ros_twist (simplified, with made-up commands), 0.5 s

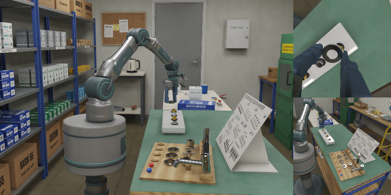R 451 500 126, 8 5 -100, 82 56 9, 54. Base. Camera 395 -1672 528, -6 98 -17, 100 6 0

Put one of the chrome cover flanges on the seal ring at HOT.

twist: {linear: {x: 0.023, y: 0.016, z: -0.043}, angular: {x: 0.00, y: 0.00, z: 0.00}}
gripper: {position: 0.045}
cmd_vel: {linear: {x: 0.000, y: 0.000}, angular: {z: 0.000}}
